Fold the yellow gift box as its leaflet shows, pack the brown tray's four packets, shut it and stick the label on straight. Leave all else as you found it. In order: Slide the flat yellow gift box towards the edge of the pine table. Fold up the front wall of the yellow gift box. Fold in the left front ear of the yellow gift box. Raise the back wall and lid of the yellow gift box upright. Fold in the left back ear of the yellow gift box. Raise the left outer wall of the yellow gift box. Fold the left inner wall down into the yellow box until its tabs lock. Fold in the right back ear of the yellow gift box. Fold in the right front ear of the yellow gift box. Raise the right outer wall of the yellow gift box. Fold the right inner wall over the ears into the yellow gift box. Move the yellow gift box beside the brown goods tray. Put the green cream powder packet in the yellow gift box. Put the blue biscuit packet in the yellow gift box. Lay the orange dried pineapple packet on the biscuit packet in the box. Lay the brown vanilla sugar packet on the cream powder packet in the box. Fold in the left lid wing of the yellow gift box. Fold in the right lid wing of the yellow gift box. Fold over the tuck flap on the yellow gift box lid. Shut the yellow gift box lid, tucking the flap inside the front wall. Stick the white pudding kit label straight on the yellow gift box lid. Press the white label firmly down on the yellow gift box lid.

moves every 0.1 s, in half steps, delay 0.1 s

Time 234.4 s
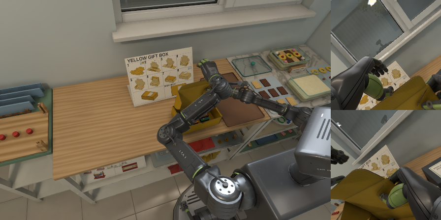C554 R572697431403520487487498599005t515529623i521547624m505550622r488552622l473555610e688686377 L561666427488580558516559421044t515479624i521421625m504421625r488420622l473418609e517680342

L511546472488500498500t501511501
L506556485479496497500t501511500
L501556496473494493500
L495552509462492491500t500509500
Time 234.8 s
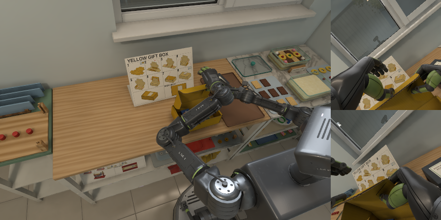C554 R572698432403520487487498599005t515529623i521547624m505550622r488553622l472556610e688686377 L563674422489585551518553417049t515485625i521421625m504421625r488420622l473418609e517683341

L492546517457490492500
L496528513471494494500
L498512502488498498500t499505500
Lt500503500
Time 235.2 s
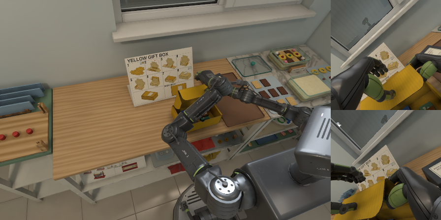C554 R572698432403520487487498599005t515529623i521547624m505550622r488552622l472555610e688686378 L563682424493596528525529408054t515489624i521421625m504421625r488420622l473418609e522681344

hold
Lt499502500
Lt499501500
R498510500t500522494i499489495m500496498r500497499l500496499 Lt499500500
R497502496496496497500t500504499i500498499m500499499r500499500l500499500 Lt499500500
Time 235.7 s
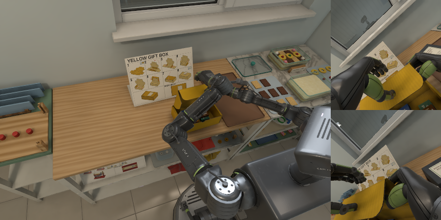C554 R572697432403520487487498599005t515529623i521547624m505550622r488552622l472555610e688686378 L563683423493596526525527407053t516489624i521421625m504421625r488420622l473418609e522681344

R497496492498494498500t500498500i499501500m500502500r500502500l500502500 Lt499500500
R499496492t499497499i498504500m500504500r500504500l500503500 Lt499499500
R505496491t499494500i499510500m500510501r500512500l499510499 Lt500498500
R513496494t499494501i500514500m500512502r500509499l499512499 Lt500496500
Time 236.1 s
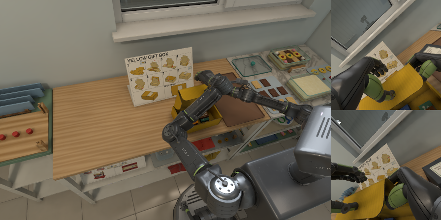C554 R572697431403521485484500599010t516526623i522550625m505553623r488554622l473557610e689683379 L563683424493596526525527407054t515490624i521421625m504421625r488420622l473418609e522681345

R524496501i499517500m500510502r500509500l500508499
R537498507t500500501i500510501r500505500l500505500 Lt500496500
R548496516t500502500i500503501m499503501l500502500
R557496521t500503500
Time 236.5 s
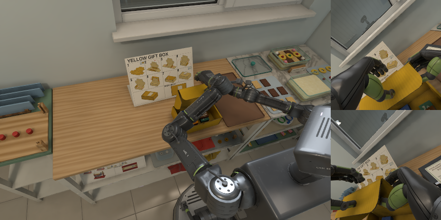C554 R578697432403521485484500599032t515519624i521567625m505565625r488566622l473568609e694681377 L563683423493596526525527407051t515487624i521421625m504421625r488420622l473418609e522681344

R564498524t500503500
R564498524t500504500 Lt500497500
R553498517t500505500
R527498509
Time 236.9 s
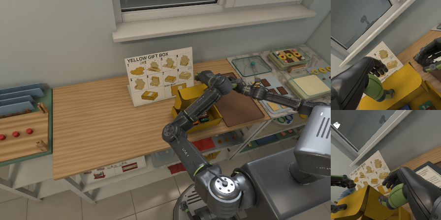C554 R592697437403521485484500599029t515523625i521566625m504566625r488567622l473569609e701672376 L563683423493596526525527407051t515486624i521421625m504421625r488420622l473418609e522681344

hold
hold
hold
hold
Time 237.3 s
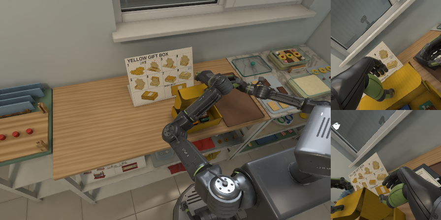C554 R595697439403521485484500599025t515527624i521566625m504566625r488567622l473569609e702670376 L563683423493596526525527407050t515485624i521421625m504421625r488420622l473418609e522681344

hold
R497498494
R495498495
hold
Lt500499500
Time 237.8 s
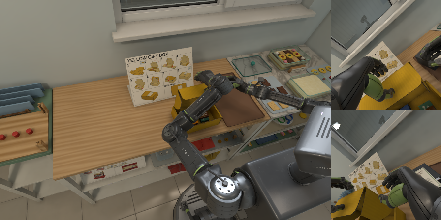C554 R595697438403521485484500599025t515527624i521566625m504566625r488567622l473569609e703670376 L563683423493596526525527407050t515485624i521421625m504421625r488420622l473418609e522681344

hold
R499498496t500504500i500496500m500496500r500497500l500496500
R508508481519504487500t500505500i500495500m500495500r500495500l500495500 Lt501499500
R519520463541508472500t500505500i500494500m500495500r500495500l500495500
R528528452552512465500t500505500i500494500m500495500r500495500l500495500
R530530450558514464500t500505500i500494500m500495500r500495500l500495500
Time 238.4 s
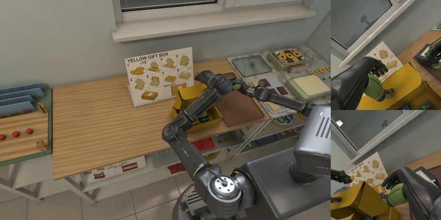C554 R597700435406532491486487598016t515531624i521562626m504562625r488563622l473565609e706676371 L563683423493596526525527407050t515486624i521421625m504421625r488420622l473418609e522681344

R530532450558514464500t500505500i500494500m500495500r500495500l500494500e521578427
R528534448560514462500t500505500i500494500m500495500r500495500l500494500
R511528446545508462500t500505500i500494500m500495500r500495500l500494500
R484522440517500459500t500505500m500495500r500495500l500495500
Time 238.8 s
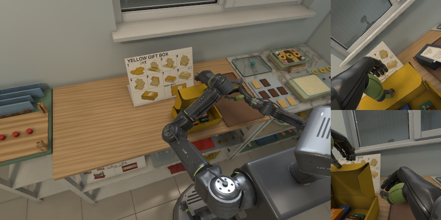C554 R604708425419555520487449585003t515537625i521554626m504556626r488556622l473558609e711693355 L563683423493596526525527407050t515486624i521421625m504421625r488420622l473418609e522681344

R465518436497496458500t500501499m500499499r500496500
R461520434488496457500t501512496i499493497m500496498
R464530440489496459500t503526489i498486494m501493497 Lt500499501
R470540456492496469500t504529486i498484492m501492496
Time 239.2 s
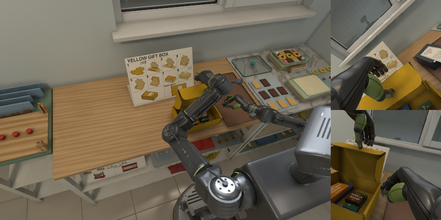C554 R600714412439576522470452583000t515541624i521551626m504551625r488551622l473553610e710688360 L563683423493596526525527407050t515486624i521421625m504421625r488420622l473418609e522681344

R479538475495498480500t503519492i499488495m500496498
R489530491t502508496i500493497m500498499 Lt500498500
R498522498t501499500i500498499m500501501 L498506500496500499500
R500522498 L499516504483500496500t500498499
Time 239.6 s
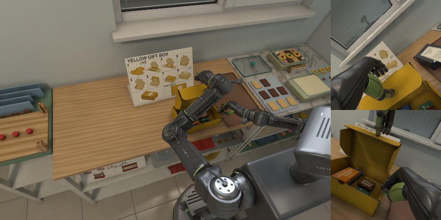C554 R596722405452586518462461584000t514546623i522552626m504550624r488551622l473553609e704691364 L563683423493596526525527407050t515486625i521421625m504421625r488420622l473418609e522681344

R500524498t501512494i498489495m500496498 L497524508475502495500e506482511
Rt503526486i497480491m500492496 L495528511473502493500e500472512
Rt505532480i497476488m501489495 L496526501479500495500e495482505
L502522486e489496495
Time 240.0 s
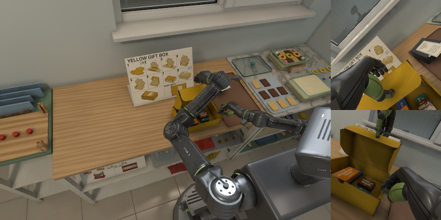C554 R596723405451585519462459583000t514548621i522552626m503551624r488551622l473553609e704692363 L563687424497599511525511404050t515486624i521421625m504421625r488420622l473418609e523677347

Rt507530481i497477488 L507520473e478502489
R499522496 L508522469e478506487
L508524469e484514486
L508526471t500497500
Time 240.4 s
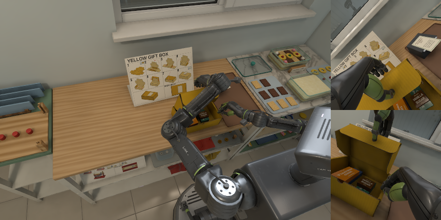C554 R596723406451585520462459583000t514550621i522552625m504551624r488551622l473553609e704692363 L565691419498600507525507403051t515487624i521421625m504421625r488420622l473418609e520676346

L506526471
Rt506526484i497479490m501490497 L506528471
Rt504519489i498484493m500493498 L507528473t500496500
Rt502511493i499488495m500495499 L507530475
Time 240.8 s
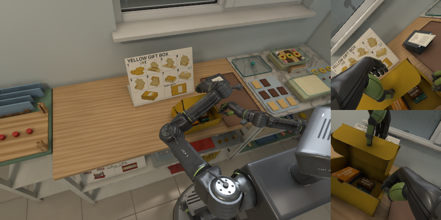C554 R596723406451585520462459583000t514550621i522552626m504551624r488551622l473553609e704692363 L567695413498600507525507403051t516487624i521421625m504421625r488420622l473418609e519680343

Rt502503497i502492497m500498500 L505530477
Rt501495500i503496499m500500502 L507532477
Rt500494501i499499500m499501502 L504526481
Rt499496501i499499500 Li500502500
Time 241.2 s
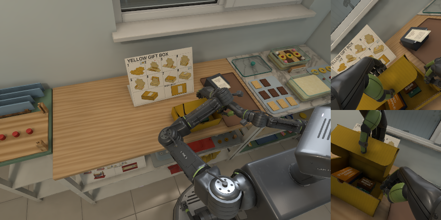C554 R596723406451585520462459583000t514547621i523552626m504551623r488551622l473553609e704692363 L569701408498600507525507403052t515487624i521419625m504420625r488420622l473418609e518685341

Rt501511496i499491497m500497501 Li500501500r500503500l500504500
Rt504524487i498482492m501493498 L498504498t500492500i500504500m500502500r500504500l500505500
Rt505531481i497479489m501491496 Lt500491499
Rt506525485i500483492m501493497r500502500l499502500 L499510494500500500500t500492499r500502500
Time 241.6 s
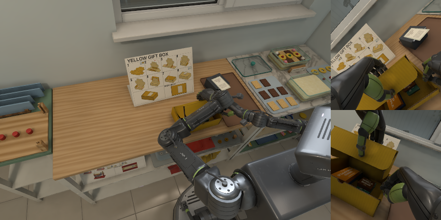C554 R596723406451585520462459583000t513548620i520551626m503550623r488551622l473553609e704692363 L569702407498600507525508404052t516487624i521418625m504420625r488423622l473422609e518686340

R500520498496500499500t505506496i504494496m502503500r499508501l498509500 L503520490504500499500r500501500
R502510500t504482504i504511500m502514502r499519502l499513500 L502528486508500503500
R508492503t503473505i503517500m500516502r500513500l501512500 L502532484515500504500
R520470512509502495500t502474506i501515500m500510501r501508499l501510500 L502532484519500504500
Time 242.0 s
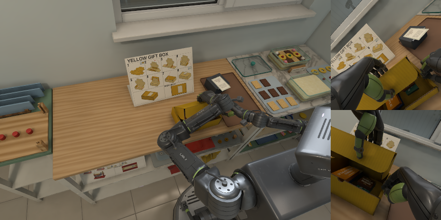C554 R596723405452586519462460583000t513549618i520555625m503556624r487560623l471561610e705692363 L570705405497599511525512404052t516487624i521419625m504420625r488424622l473423609e517688338

R537458521533504488500t500477504m501507500r501505499l501507500e525478493 L502530482519500506500r500501500
R548452530551506485500t500490501e530480486 L504530481521500505500i500502500
R551452532554508483500t500498500 L504530481523500505500
R551464538547508490500t500502500 L505530479521500505500e491522475
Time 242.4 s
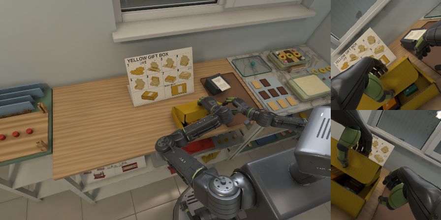C554 R604716411459583538460446575034t515521624i521570625m504569625r488570622l473572610e710687362 L571710402493596527524528407053t516488624i521420625m504420625r488424622l473423609e515694333

R551484548539508505500t500503500 L505526477517500504500t499491500i500503500e493516479
R553498554532506516500 L505520477504500499500
R553502554529506518500 L505508479483500494500m500504499r500502500
R553502554528506516500 L506500481471500492500t499494499i500504500
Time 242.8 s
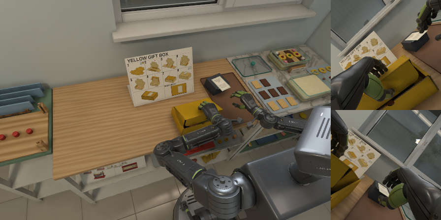C554 R616711422462567564465426557032t515523624i521570625m504570625r488571622l473572610e716687355 L572715399490592537523538411051t515485625i521419625m504418626r488424622l473423609e513697329

R551502554530506516500e501524476 L504500483469500492500i500504500l500501500
R537502539524504513500 L504506483469500494500t500499500r500501500
R516498516511502507500 L504510485471500494500t501501500m500502500r500497500l499497500
L502512488475500493500t500506501i500499500m500500501r500494500l499495500
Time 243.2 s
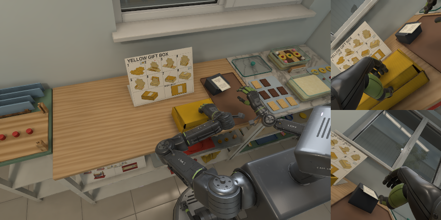C554 R626711434458548577477412542032t515524624i521570625m504570625r488571622l473572610e717691349 L573716395496599516525516405043t515480624i521421625m504421625r488426622l473424609e516696331

L501516490477500493500r500495500l500495500
R497498496 L501520490483500494500t500504500
L503522490490500497500
L501518492m501501500
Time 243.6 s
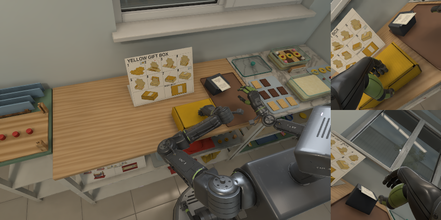C554 R627711434458547577478412541032t515524624i521570625m504570625r488571622l473572610e717691349 L574720392501600499525499403050t515485625i521421625m504420626r488420622l473418609e518697332

hold
Lm501501500
L500504498
hold
R495510507502500500500 L500492498t500495500i500505500m500505500r500505500l500505500
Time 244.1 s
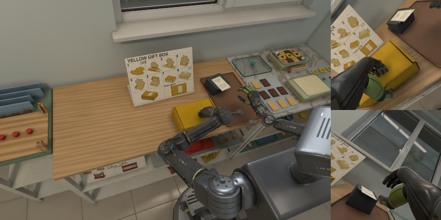C554 R627711434458547577478412541032t515524624i521570625m504570625r488571622l473572610e716692349 L575722392501600497525497403050t515485624i521421625m504421625r488420622l473418609e518698332

R486534520504500501500 L500472498e498484514
R480550531506500503500 L476460499502506500500t500495500i500505500m499505500r500505500l500505500
R478552533506500503500 L437470498508514501500t500496500i500505500m500505500r500505500l500505500
R476540533504500503500 L409480496512520500500t500497500i500505500m500505500r500505500l500505500
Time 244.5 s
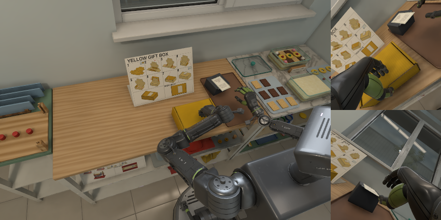C554 R625718439457545579479411539032t515524624i521570625m504570625r488571622l473572610e711698350 L573718392501600497524497403040t515481624i521425625m504426625r488425622l473423609e516695333

R476520531 L400486495514522500500t500497500i500505500m500505500r500506500l500505500
R478506531 L401486497514522500500t500496500i500505500m500505500r500506500l500505500
R482504533 L403486497514522500500t500496500i500505500m500505500r500506500l500505500
R482504533 L405486498514522500500t500496500i500505500m500505500r500506500l500505500e432464414
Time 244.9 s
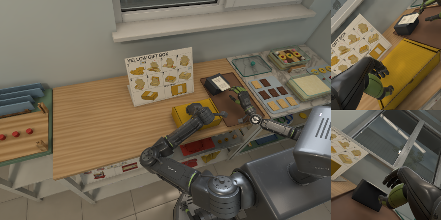C554 R619724446456542579480409537032t515524624i521570625m504570625r488571622l473572610e702703354 L552714392500600507508507401030t515477624i521432625m504432625r488433622l473430609e498692317

R482500531 L405486498514522500500t500496500i500505500m500505500r500506500l500505500
R482500529 L425488498512516500500t500496500i500505500m500505500r500506500l500505500
R483500526 L463492497t500496500i500505500m500505500r500506500l500505500
R487498522 Lt500495500i500505500m500505500r500506500l500505500
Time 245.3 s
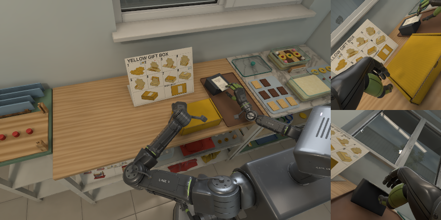C554 R615725453456542579480409537032t515524624i521570625m504570625r488571622l473572610e696704359 L533712392501599517493517402018t515472624i521438625m504439625r488440622l473436609e485685300

Lt500495500i500505500m500505500r500506500l500505500
Lt500495500i500506500m500505500r500505500l500505500
Lt500495500i500506500m500505500l500505500
Lt500495500i500505500m500505500l500505500
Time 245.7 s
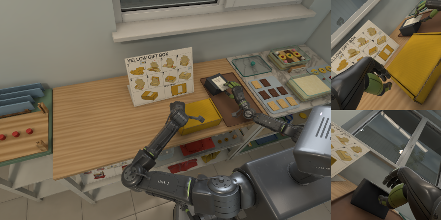C554 R614725456456543579480410537032t515524624i521570625m504570625r488571622l473572610e693705360 L532711392501598518492518402006t515466624i521445626m504445626r488448622l473442609e485684299

Lt499495500
Lt499495500
R504498499 L504500499t500496500
Lt501490496i499506497m500502498
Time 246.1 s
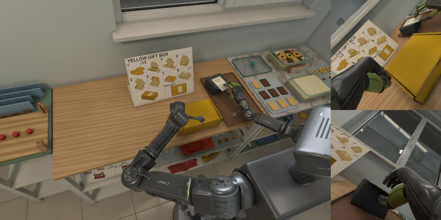C554 R614725456456543579480410537032t515524624i521570625m504570625r488571622l473572610e693705360 L532711392501598518492518402000t515461625i521449626m504450626r488449622l473447609e485684299

L502500498t502484493i499510496m500504497
Lt503476489i499514494m500506497
Lt503482492i499511495m500504498
R500498500t500505500i500496500m500495500r500494500l500495500 Lt501492497i498506498m500502500
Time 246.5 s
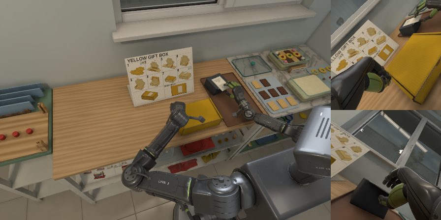C554 R614725456456543579480410537032t515524624i521570625m504570625r488571622l473572610e693704360 L532712392501598517492518402000t515456623i523450626m504451624r488449622l473447609e485684299

R497500504 Lt500502500i497501499m501500500
R495500507t500504500i500496500m500495500r500494500l500495500 Li499502499
R497500504t500504500i500496500m500495500r500494500l500495500 Lt501501500
Rt499504500i500496500m500495500r500494500l500494500
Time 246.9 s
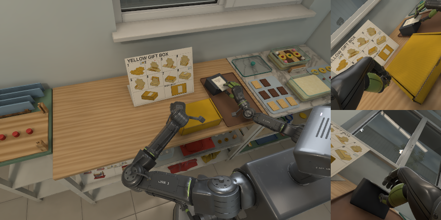C554 R613725458456543579480410537023t516528624i521566625m504565625r488565622l473567610e692704361 L532712392501598518492518402000t514457623i522449626m504451625r488449622l473447609e485684299

Rt499504500i500496500m500495500r500494500l500494500
Rt500504500i500496500m500495500r500494500l500494500
Rt500504500i500496500m500495500r500494499l500494500
Rt500504500i500495500m500494500r500494499l500494500
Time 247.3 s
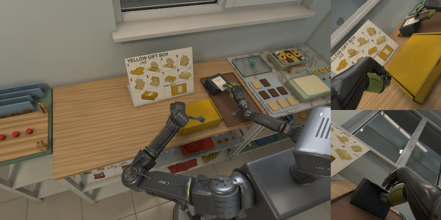C554 R613726458456543579480410537012t515533624i521561625m504559626r488557622l473560610e692704361 L532712392501598518492518402000t514458623i522449626m504451625r488449622l473447609e485684299

Rt500505500i500495500m500500499r500499500l500495500
Rt500505500i500495500
Rt500505500i500495500m500501499
Rt500505500i499500500
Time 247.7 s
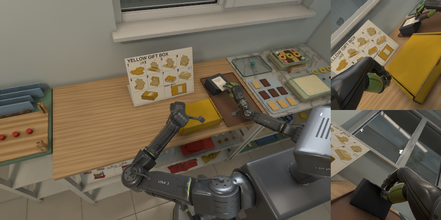C554 R613725458456542579480409537003t515539624i521556626m504557625r488555622l473553610e692704361 L532712392501598518492518402000t514458623i522449626m504451625r488449622l473447609e485684299

Rt500503499i499497499m500499500r500498499
Rt501504498i499495498m500498500
Rt501505498i500493498m500496499l500499500
hold
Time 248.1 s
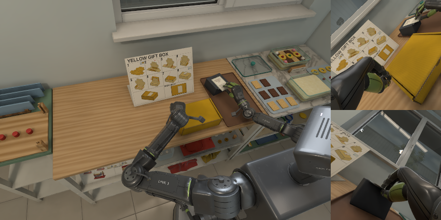C554 R613725458456542579480409537000t515541624i521556626m504557625r488555622l473553610e692704361 L532712392501598518492518402000t514458623i522449626m504451625r488449622l473447609e485684299

hold
R500492502491500493500
R497482506480502488500
R497476508476502487500
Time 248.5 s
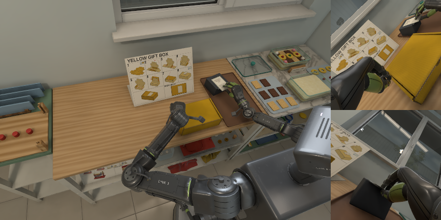C554 R613725458457545578478411539000t515541624i521555626m504556625r488554622l473552610e693704361 L532712392501598518492518402000t514458623i522449626m504451625r488449622l473447609e485684299

R495472509478498487500e510480515
R491468511480498486500e515456534 Li500501499
R489466511480500486500l500499500
R490460515480500488500 Li499501500
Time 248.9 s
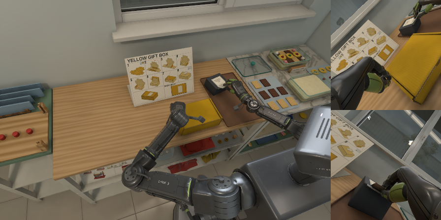C554 R612721459463562569470421554000t515538625i521551625m504554624r488553621l473552610e695700364 L532712392501598518492518402000t514458623i522449625m504451625r488449622l473447609e485685299

R490454517478500489500t501510497 Li499502500
R492460513483500490500t500506498i500496499
R492460513491500493500
R492460513
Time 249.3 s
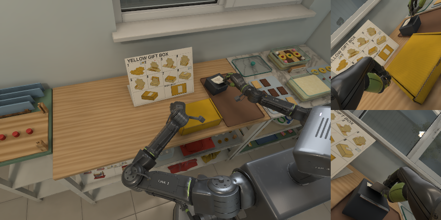C554 R610713463468574559464433565000t515541624i521552625m504554625r488553621l473551610e697683375 L532712392501598518492518402000t515458623i522449626m504451625r488449622l473447609e485685299

R494458513
R495462507504500503500
R501464496513500508500
R506468485517500510500
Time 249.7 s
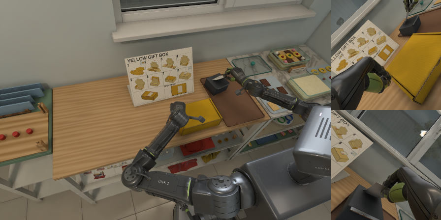C554 R609705466469574559463433565000t515540624i521552625m504554625r488553621l473551610e696678378 L532712392501598518492518402000t515458623i522449626m504451625r488449622l473447609e485685299

R510466483520500512500
R496474468520500512500e505534479
R472490443517504510500e495542478
R452498426517506508500e483552480
